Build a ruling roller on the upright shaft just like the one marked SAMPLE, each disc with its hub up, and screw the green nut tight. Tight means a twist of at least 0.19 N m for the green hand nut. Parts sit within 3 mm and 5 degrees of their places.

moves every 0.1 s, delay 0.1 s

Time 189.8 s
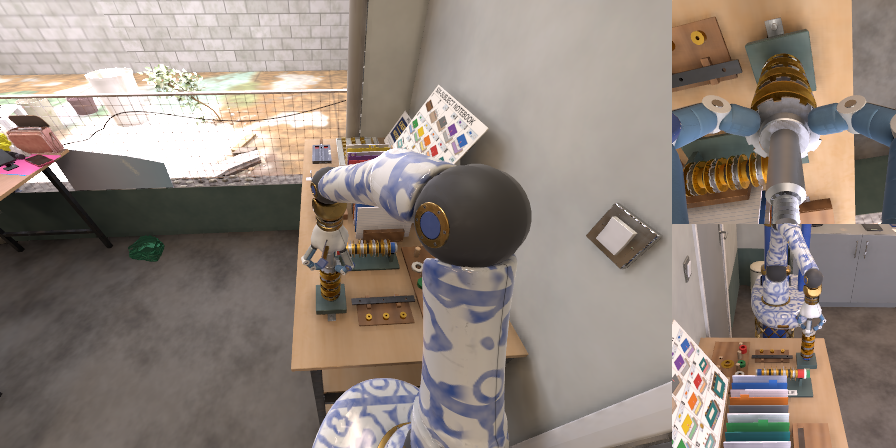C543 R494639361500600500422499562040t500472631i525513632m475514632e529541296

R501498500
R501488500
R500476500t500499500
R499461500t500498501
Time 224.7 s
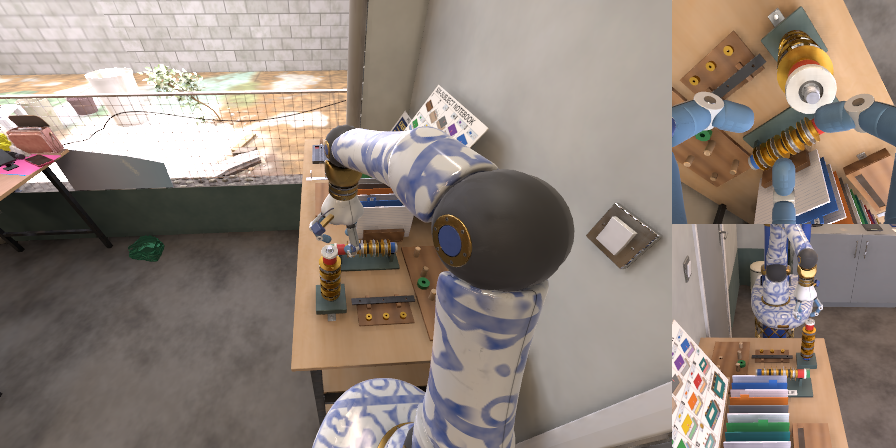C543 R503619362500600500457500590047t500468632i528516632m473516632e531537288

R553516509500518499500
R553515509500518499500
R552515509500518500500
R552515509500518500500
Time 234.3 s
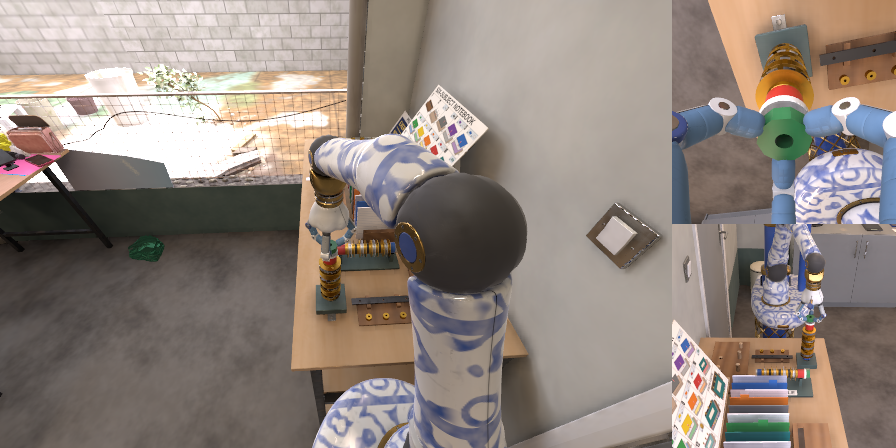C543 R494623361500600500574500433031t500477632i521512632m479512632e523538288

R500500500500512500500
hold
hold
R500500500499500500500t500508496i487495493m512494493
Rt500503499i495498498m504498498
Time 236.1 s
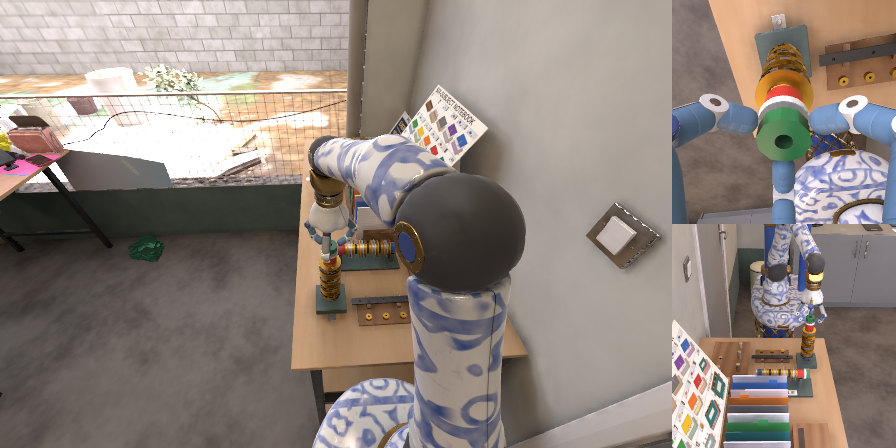C543 R494623361500600500586500449041t500471633i525514632m475514633e523538288

R500499499501445500500
R499500499500445501500
R500500500500445501500
R500500500500445500500
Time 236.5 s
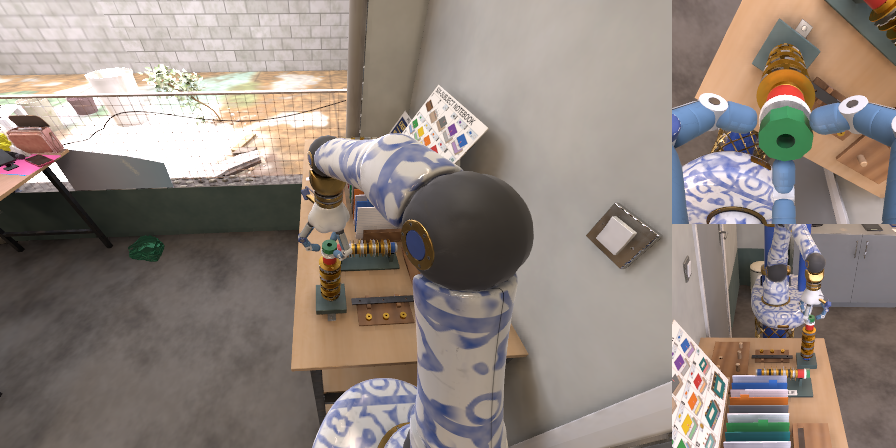C543 R493623361500600500597500525042t500471633i525514632m475514633e524538289

R500500500501445500500e507500502
R500500500501445500500
R501500500500445500500
R500499499500445500500
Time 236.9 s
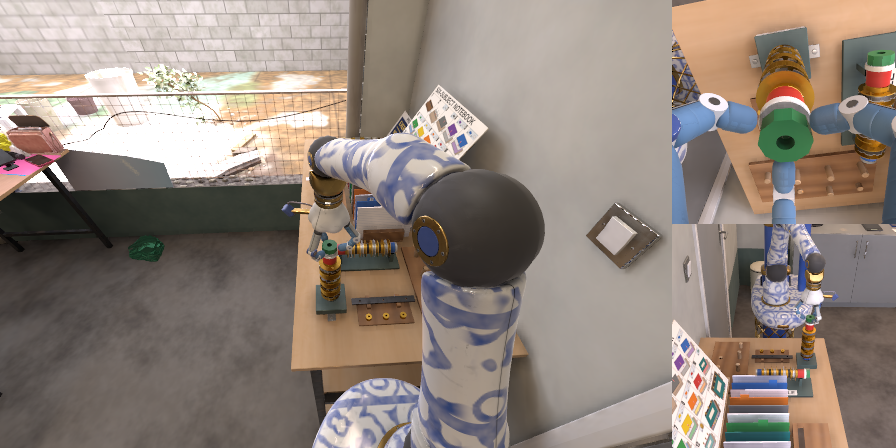C543 R493623361500600500550499587042t500471633i525514632m475514633e526538290

R500500500500445500500
R500500500500445500500
R500500500500445500500
R500500500500446501500
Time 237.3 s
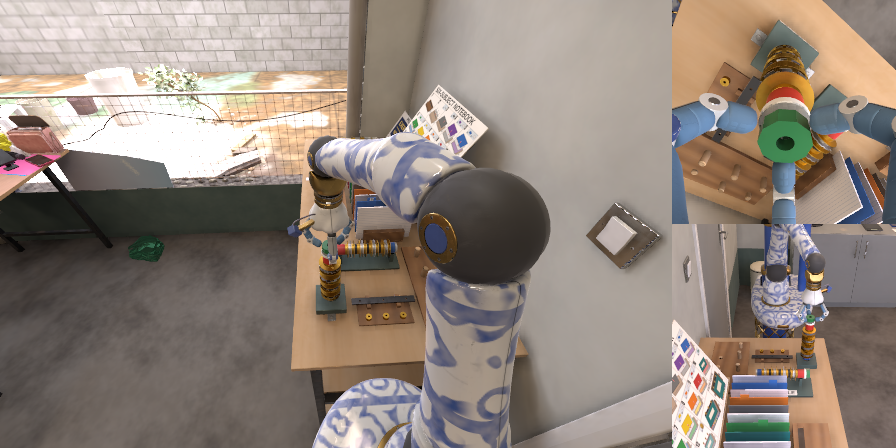C543 R493623361500600500473500596042t500471633i525514632m475514633e528538290

R500500500500446501500
R500500500500445500500
R500499500501445500500
R500499500501445500500
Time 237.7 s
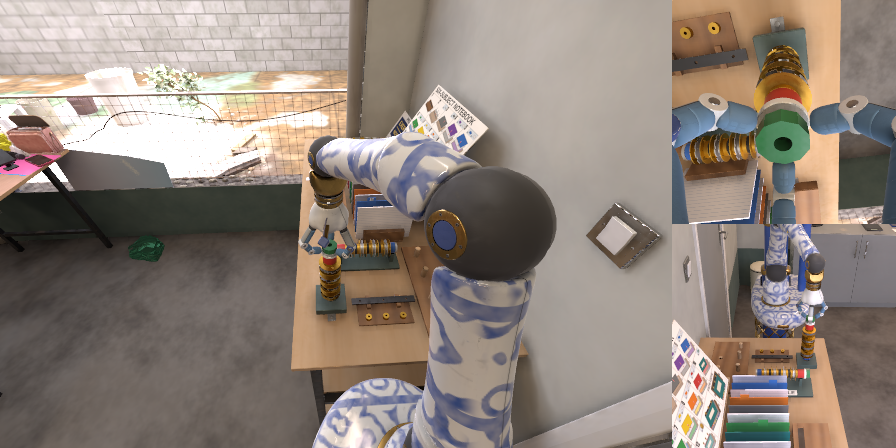C543 R493623361500600500412500548042t500471633i525514632m475514633e530538291

R500499500500445500500
R500500500500445500500
R500500500501445500500
R501500499501445500500
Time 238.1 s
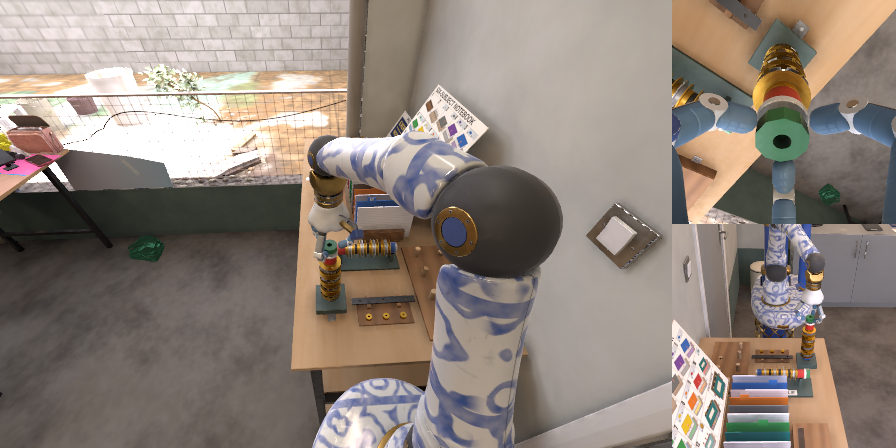C543 R493623361500600500404500472042t500471633i525514632m475514633e532539292

R500500499500446500500
R500500500500446500500e510502506
R500500500500445500500
R501500500501445500500
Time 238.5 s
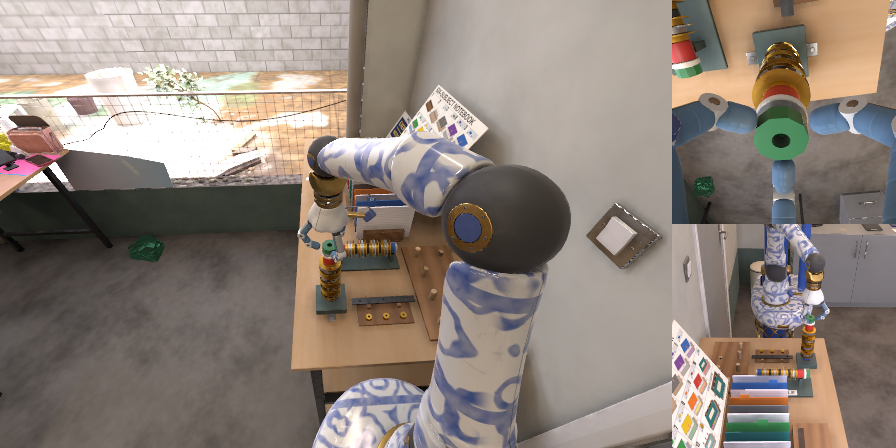C543 R493623361500600500452500412042t500471633i525514632m475514633e535539294

R500500500501445501500
R500499500500449501500
R501499500500467500500
R500500500
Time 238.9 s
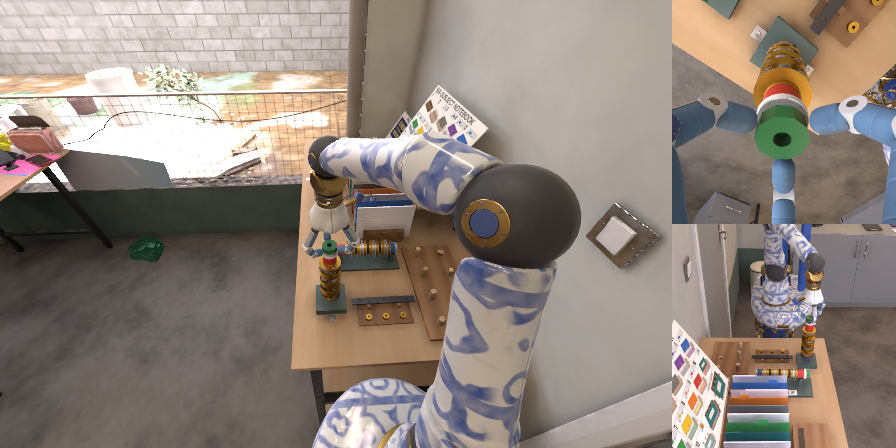C543 R493623361500600500525500403042t500471633i525514632m475514633e538540295

hold
hold
R500500500500500500500t500504500i498499500m503499500
Rt500506500i496498500m505498500
hold
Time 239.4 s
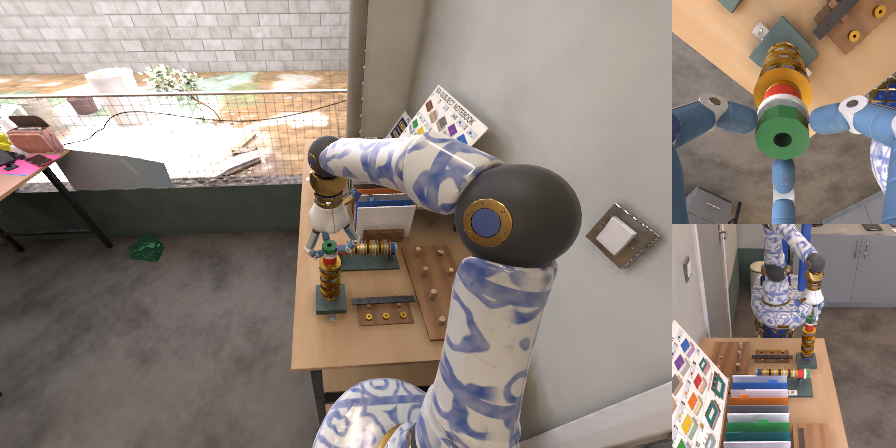C543 R493623361500600500529500404041t500472633i524514632m475514633e539540296

Rt500499499i496498500m504497500
Rt500501498i498498498m502498498
Rt500507496i492495495m508495495
Rt500510495i489494493m510494493
Rt500509496
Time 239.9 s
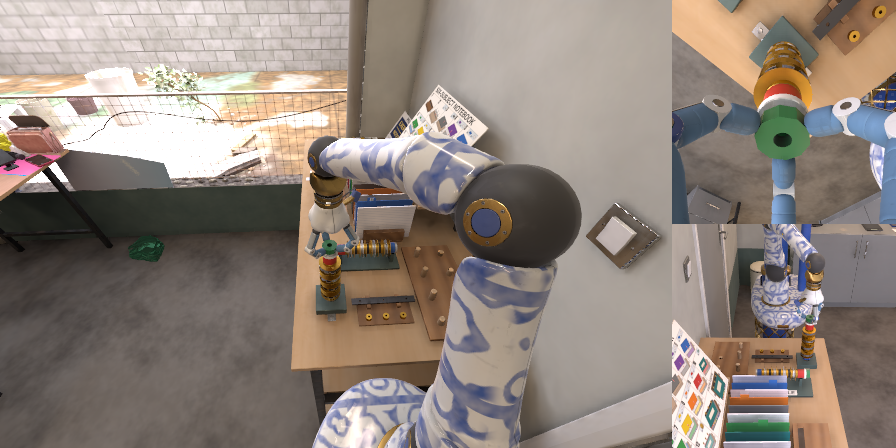C543 R493624361500600500529500404032t500474632i521512632m480511632e539540296

R500499500500504500500t500509496i489493494m510494495
R500499500500522500500
R500499500500542500500t500510495m510494494
R500500500500553500500i488492493m511493493
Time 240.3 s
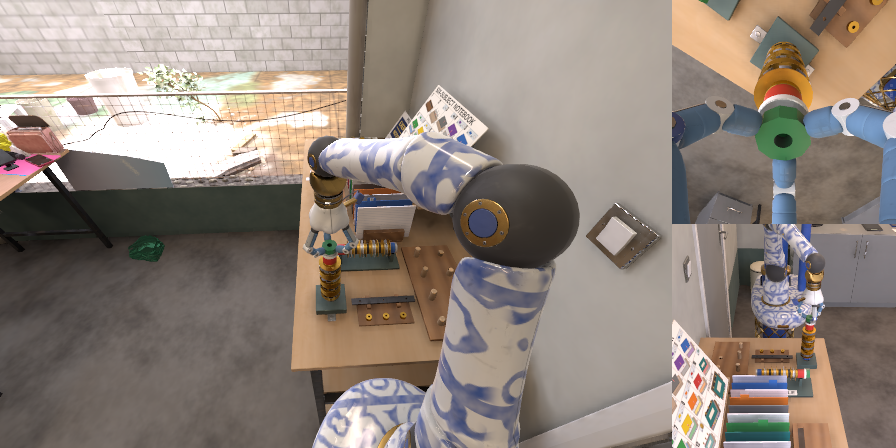C543 R493623361500600500509500400031t500475632i521512632m481511632e538540296

R501500500500555500500t500512494i486492491m513492492
R501500499499555500500i485491491m514491491
R501500499499555500500
R501500499499555500500
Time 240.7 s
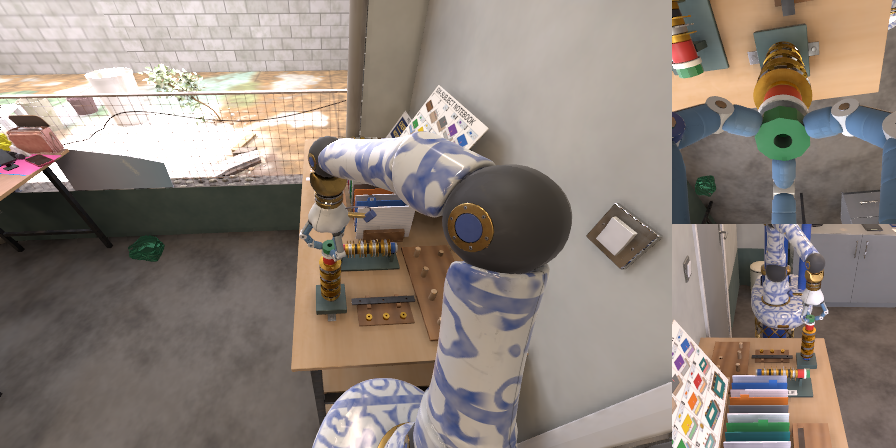C543 R493624361500600500436500423031t500475632i520512632m480511632e535539294

R501500499499555499500
R501500499499555499500
R501500499500555500500
R501500498500555500500
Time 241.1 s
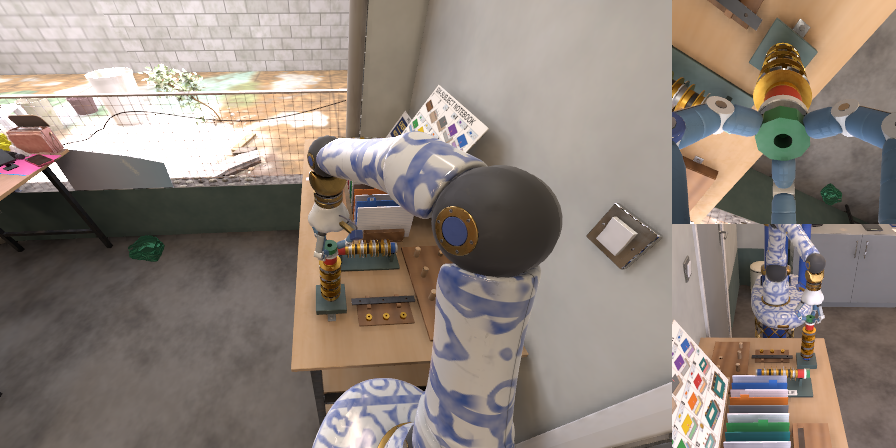C543 R493624361500600500400500492031t500475632i520512632m480511632e532539292

R501500498499555500500i486490490
R500500498499555500500
R500500498499555500500
R500500498499555500500
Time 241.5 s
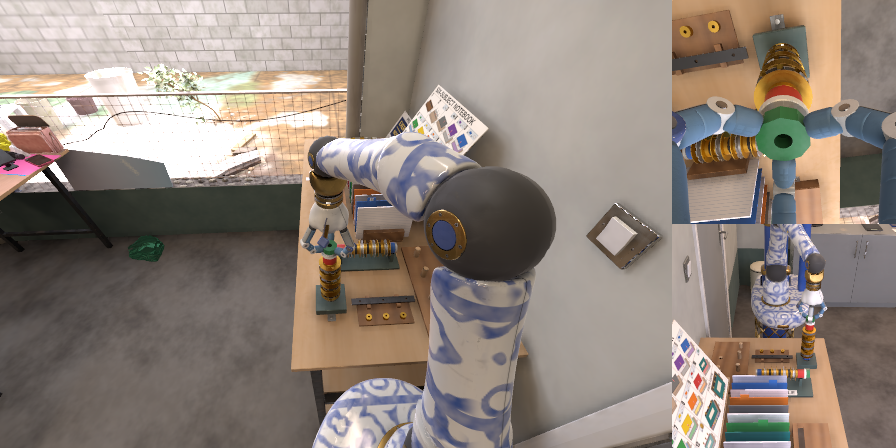C543 R493624361500600500424500565031t500475632i520512632m480511632e530538291

R500500498499555500500
R500500498500555500500
R499500498500554500500
R499500498499554500500i486489489
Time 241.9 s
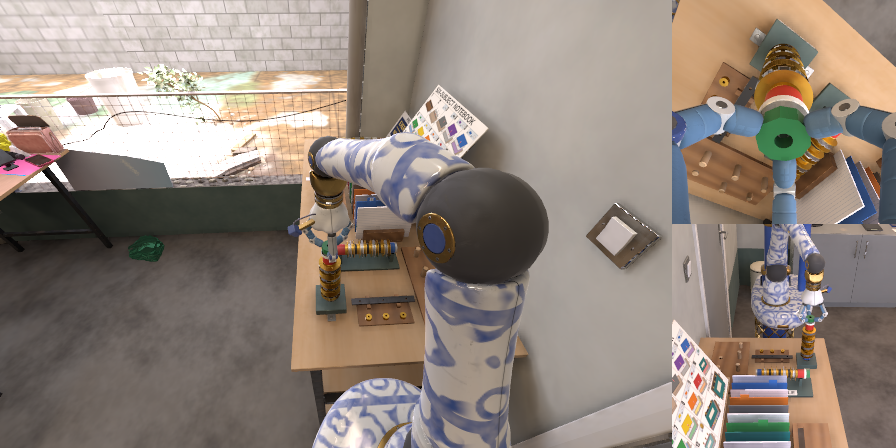C543 R494624361500600501494499600031t500475632i520512632m480512632e528538290

R499500498499555500500
R499500498499555500500
R499500498500555500500
R499500499500555500500
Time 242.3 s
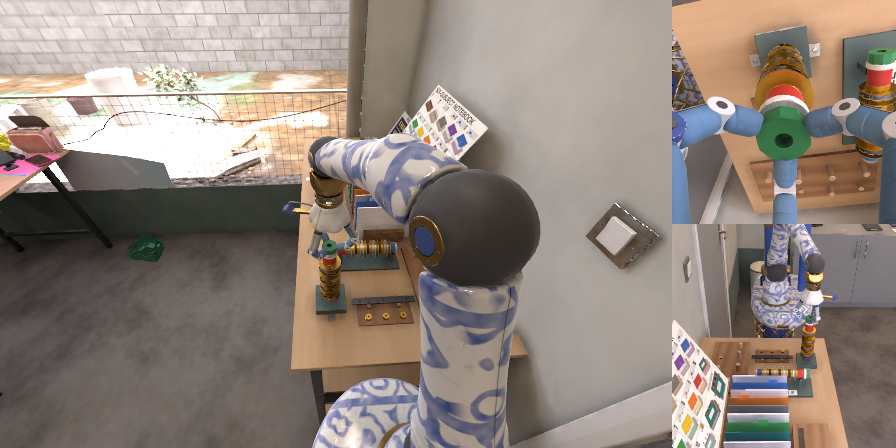C543 R494624361500600500566500575031t500475632i520512632m481512632e526538290

R498500499500555500500
R498500499500555500500
R499500499500555500500
R499500499500554500500
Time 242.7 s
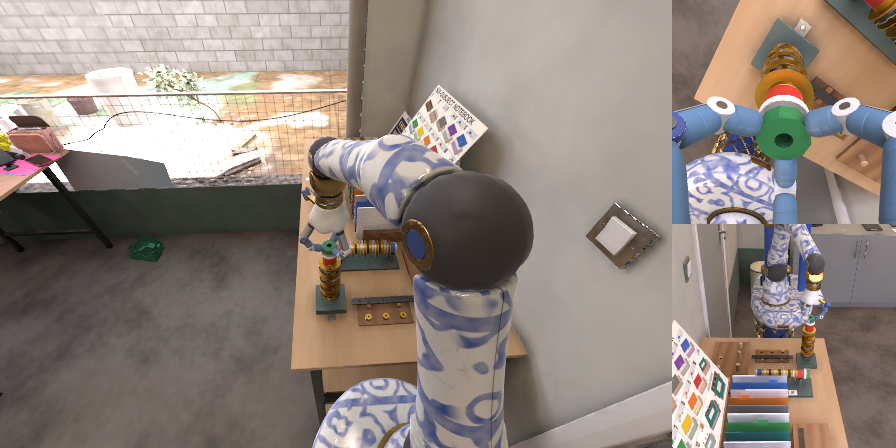C543 R494624361500600500600500505031t500475632i521512632m481512632e524538289

R499500500500554500500
R499500500499555500500
R499500500499552500500
R499500500500533500500
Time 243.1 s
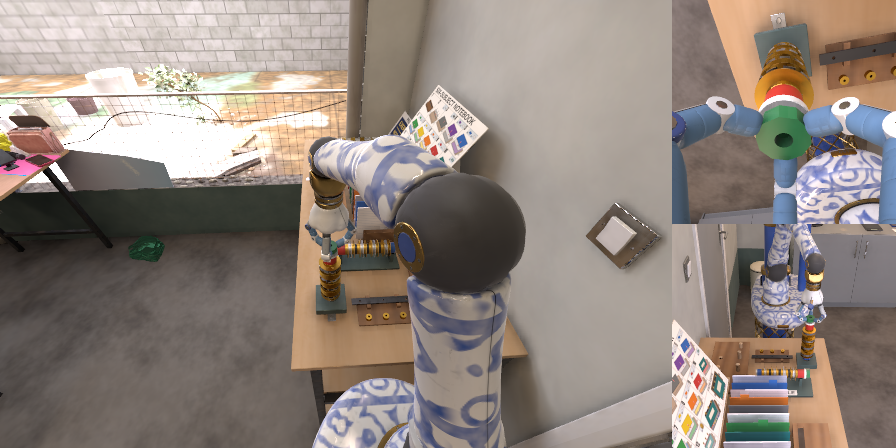C543 R494624361500600500574500433031t500475632i521511632m481512632e523538288

R500500500500513500500m513489490
hold
hold
Rt500509495i488492492m510492493
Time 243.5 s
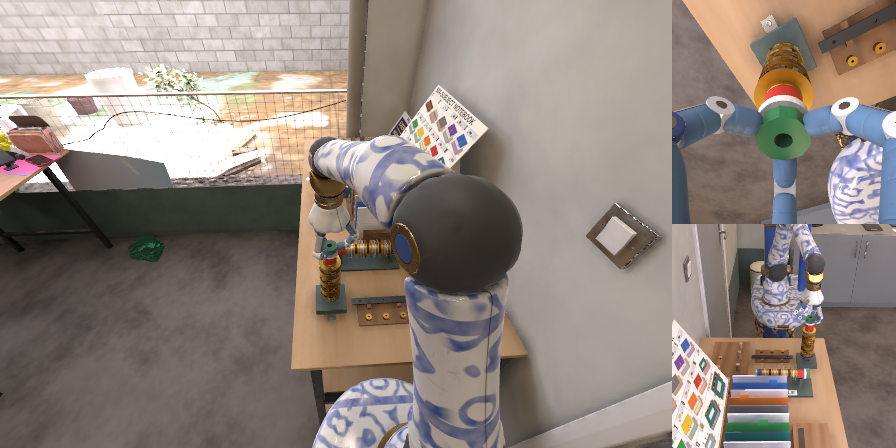C543 R494624361500600500559500420031t500475633i521511632m481512632e522538288

Rt500503499i496497498m504497498
Rt500499500i501500500m500501500
Rt500499500i501501500m499501500
Rt500498500i501501500m498501500
R500500500t500498500i502501500m498501500
Rt500497500i503501500m497501500
hold
Rt500499500i501501500m497501500
hold
R500500500501496500500
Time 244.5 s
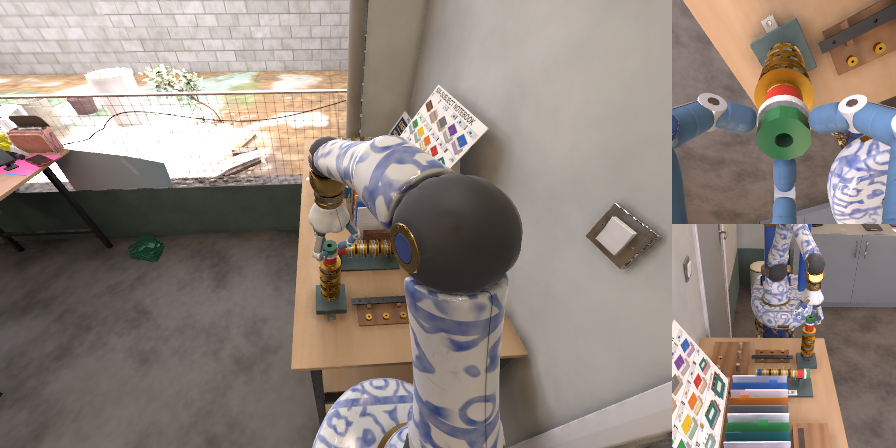C543 R493624361500600500560500420041t500470633i525514632m477514632e522538288

R500500500501478500500t500501500m499500500
R500500500500458500500
R500499500500448500500
R500499500500445500500
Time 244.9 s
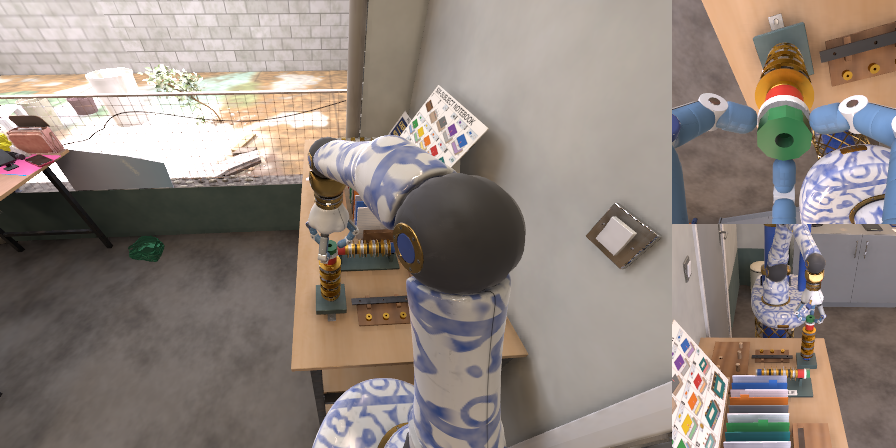C543 R493624361500600500581500441041t500471633i525514632m475514632e522538288

R500500500501445501500
R501500500500445501500
R501500500500445500500
R500500500501445500500
